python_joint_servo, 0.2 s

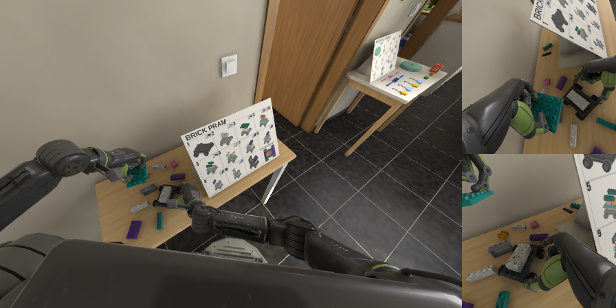R joints 26 -3 -87 84 -20 -51 120, 309 265 792, -1 73 -68, 100 1 0, 52, tips 18 1 124, 16 92 126, 6 44 68, -10 41 60, -22 41 54. L joints -41 67 34 134 59 -67 14, 324 374 940, -8 11 -99, -96 25 11, 16, tips 17 -25 107, 17 -67 108, 6 -45 63, -10 -43 56, -22 -42 51. Torso joints 463. Base. Camera 93 11 1423, 59 6 -80, 11 -99 0
right.servo_j([0.453, -0.058, -1.520, 1.469, -0.355, -0.882, 2.095])
right.gripper.move(0.052)
right.move_thumb(0.018, 0.001, 0.124)
right.move_index(0.016, 0.092, 0.126)
right.move_middle(0.006, 0.044, 0.068)
right.move_ring(-0.010, 0.041, 0.060)
right.move_little(-0.022, 0.041, 0.054)
left.servo_j([-0.707, 1.172, 0.589, 2.336, 1.033, -1.166, 0.248])
left.gripper.move(0.016)
left.move_thumb(0.017, -0.025, 0.107)
left.move_index(0.017, -0.067, 0.108)
left.move_middle(0.006, -0.045, 0.063)
left.move_ring(-0.010, -0.043, 0.056)
left.move_little(-0.022, -0.042, 0.051)
torso.move(0.463)
base.move(0.000, 0.000, 0.000)

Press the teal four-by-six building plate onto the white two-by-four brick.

right.servo_j([0.451, -0.059, -1.523, 1.458, -0.356, -0.881, 2.095])
right.gripper.move(0.037)
right.move_thumb(0.014, 0.008, 0.125)
right.move_index(0.015, 0.085, 0.126)
left.servo_j([-0.736, 1.145, 0.556, 2.339, 1.065, -1.077, 0.089])
left.gripper.move(0.001)
left.move_thumb(0.017, -0.030, 0.105)
left.move_index(0.018, -0.062, 0.106)
left.move_ring(-0.010, -0.044, 0.055)
left.move_little(-0.021, -0.041, 0.051)
